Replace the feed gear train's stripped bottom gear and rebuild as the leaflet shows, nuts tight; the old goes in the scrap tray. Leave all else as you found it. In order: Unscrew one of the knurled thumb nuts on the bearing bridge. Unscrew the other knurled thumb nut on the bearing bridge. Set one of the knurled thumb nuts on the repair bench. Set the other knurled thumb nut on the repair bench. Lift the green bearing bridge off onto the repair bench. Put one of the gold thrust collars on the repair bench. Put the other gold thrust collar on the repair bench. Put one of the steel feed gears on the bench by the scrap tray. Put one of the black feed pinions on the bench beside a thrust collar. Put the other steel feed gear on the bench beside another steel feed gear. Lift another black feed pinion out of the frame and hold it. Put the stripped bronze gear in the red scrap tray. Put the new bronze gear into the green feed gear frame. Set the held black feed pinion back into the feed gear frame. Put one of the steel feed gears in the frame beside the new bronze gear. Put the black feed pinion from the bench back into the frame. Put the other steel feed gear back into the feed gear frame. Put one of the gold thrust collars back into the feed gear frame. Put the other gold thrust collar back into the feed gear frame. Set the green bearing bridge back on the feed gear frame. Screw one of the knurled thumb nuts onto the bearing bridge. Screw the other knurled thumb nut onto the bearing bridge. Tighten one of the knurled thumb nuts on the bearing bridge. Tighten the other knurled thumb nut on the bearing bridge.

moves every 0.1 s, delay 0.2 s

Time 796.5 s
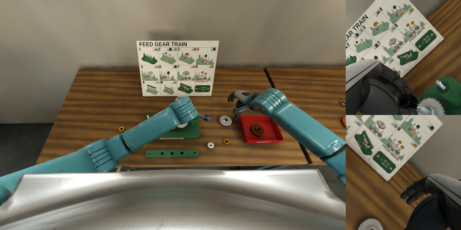C559 R572644343500600500499500600084t515497625i524596626m506596625e610587256 L511636335500600500501500400021t515472624i524437625m506435625e447599275

R499532499
R499520500
R500509500
R500503500
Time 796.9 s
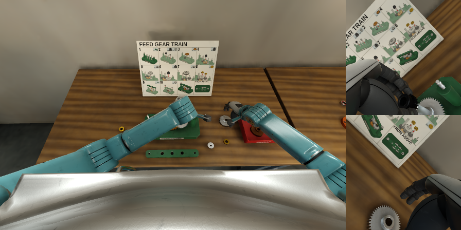C559 R572660342500600500499500600084t515497625i524596626m506596625e604592256 L511636335500600500501500400021t515472624i524437625m506435625e447599275

hold
hold
R500507500t500502500i500498500m500497500 L500504500t502481494i498511496m500509496
R499513500t500504500i500496500m500495500 L500508499t502480494m499510496
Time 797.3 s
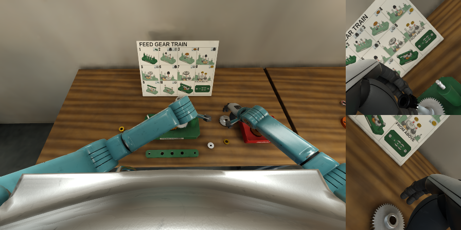C559 R572662343500600500499500600083t515497625i524596626m506596625e604592256 L511636335500600500501500400021t515472624i524437625m506435625e447599275

R499517500t500504500i500496500 L501510499
R500515500t500504500i500496500m500495500e495503503 L500510500t502479494
R500510500t500504500i500496500m500495500e498501503 L500512500
R500503500t500504500i500496500m500495500 L500515500
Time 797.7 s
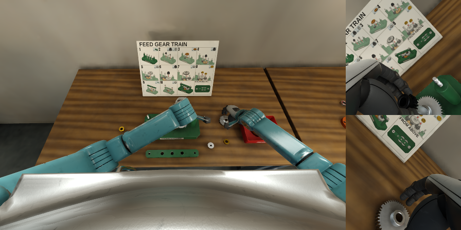C559 R572668342500600500499500600074t515502625i524591626m506591625e601594257 L511640335500600500501500400020t515472624i524437625m505435624e447599275

Rt500504500i500496500m500495500 L500519499
Rt500504500i500495500m500495500 L500521499
Rt500504500i500495500m500495500 L500518500
Ri500495500m501500500 L500513500
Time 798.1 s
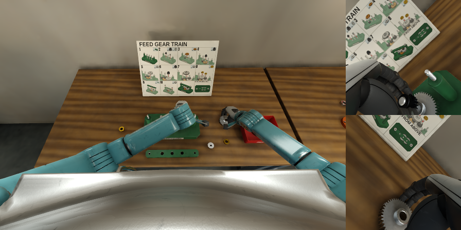C559 R572669342500600500499500600063t515507625i524585625m506585625e601594257 L511648334500600500501500400020t515472624i524437625m505435625e447600273

Rt500504500i500495500m500501500
Ri500499500m500497500
Rt500512500i499495500m500492499
Rt501520498i499491499m500488498 L500501500
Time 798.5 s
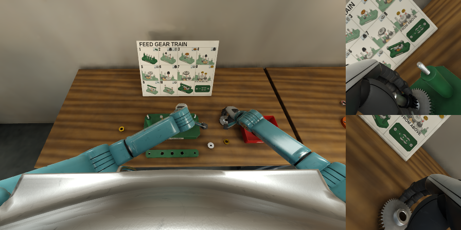C559 R572669342500600500499500600058t515510625i524583625m506583625e601594257 L511651335500600500501500400020t515472624i524437625m505435624e447600272

Rt501521498i499490499
Rt501521497i499489499m500488498
R500499500t501521497 Lt501484496i499508498m501507498
R500493500i499489499 Lt500495499i500503499m500502499
R500485501 Lt500501500i500499500m500499500
R500470501 Lt500501500i500499500
R500457501 L500500499t500501500i500498500m500498500
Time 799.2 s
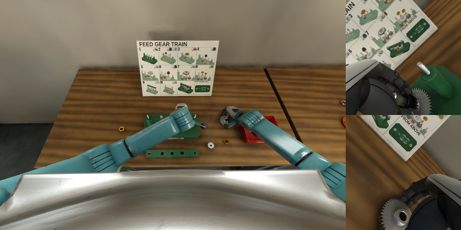C559 R572666342500600500499500600058t515510625i524583625m507583625e602593256 L511651335500600500501500400023t515473625i524436625m505434625e447600272

R500446501 L500494499t500502500i500498500m500498500
R499442500 L500486500t500506500i499493500m500494500
R494444499 L500472501t500510500i499487500m500488500
R486450499 L498463500t500510500i500488500e496496509
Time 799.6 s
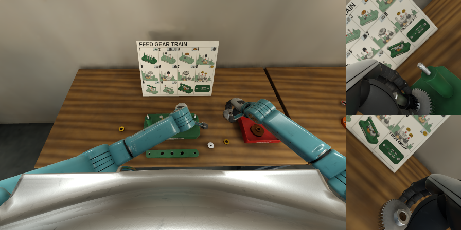C559 R571643342500600500499500600058t515510624i524582625m507583625e610587256 L511647334500600500501500400032t515477625i524431625m505429625e447600273

R471464497 L492462500m501494500
R456478496 L483468500m501498500
R444490494e470518519 L467481499
R439496493 L452492497
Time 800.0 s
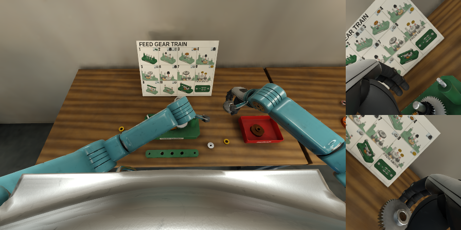C559 R557630341500600500499500600058t515510624i524582625m507583625e608587261 L506632334500600500500500400049t515485625i524421625m506421625e443599275

R437498493 L442499497
R437499493 L439500497e446499486
R438499493 L438500497e445494484
R438499493 L437500497e446490481
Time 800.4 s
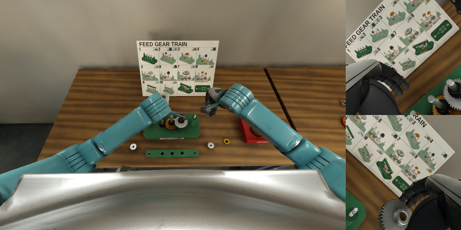C559 R534629338500600500499500600058t515510624i524582625m507583625e591596268 L485631333500600500501500400050t515486625i524421625m506421625e424600271

R438499493 L437501497e447486479
R441500492 L437501497e448482478
R451504494 L437500497e450477477
R464510496 L439501497
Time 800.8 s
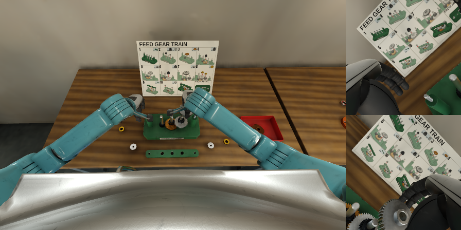C559 R506630335500600500499500600058t515510624i524582625m507583625e570600274 L455631332500600500500500400050t515486625i524421625m506421625e401594262

R480514497 L448510498
R492514498 L459521498
R499508500 L474537499
R500502500 L487550499
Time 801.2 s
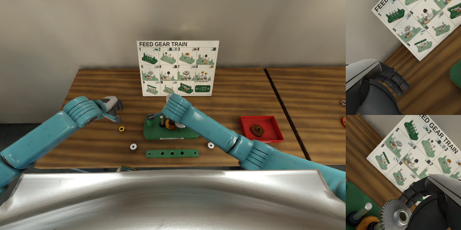C559 R498635335500600500499500600058t515510624i524582625m507583625e561601274 L436636332500600500501500400050t515486625i524421625m506421625e386585253

L496554499
L499549499
L500536500
L501522499
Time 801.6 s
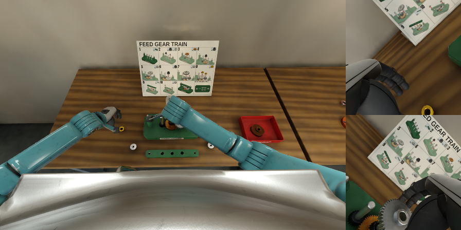C559 R498636334500600500499500600058t515510624i524582625m507583625e561601274 L432659331500600499501499400050t515486625i524421625m506421625e390590249

L501510499
L500503500
hold
hold
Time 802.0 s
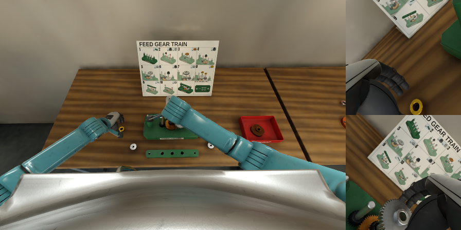C559 R498636334500600500499500600058t515510624i524582625m507583625e561601274 L432663331500600500501500400050t515486625i524421625m506421625e393592249

R500503500 L500507500t501496500i500503500m500502500
R500507500t501519498i499490499m499489498 L501514501t501494500i500505500m500504500
R500510500t501518498i499491499m499490498 L501517501t500494500i500505500m500504500
R500510500 L500515501t500495500i500505500m500504500
R500511500t501517498 L500509500t500495499i500505500m500504500
